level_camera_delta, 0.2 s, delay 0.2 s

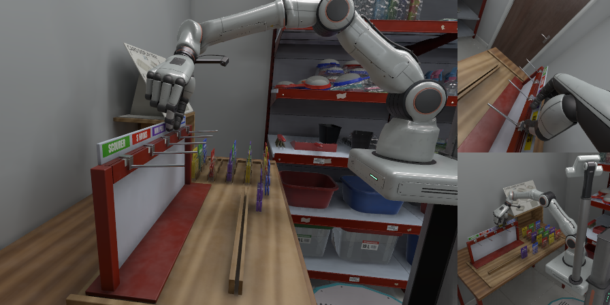R -148 94 689, -14 99 -5, -12 -6 -99, 16, tips 21 40 177, 22 93 178, 9 62 105, -14 57 94, -30 56 85. Base. Camera 356, 1 24 97, 100 -4 0

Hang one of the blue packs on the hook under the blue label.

R526472515500500500532t500478500i499521500m500500500r500500500l500500500 B500500500
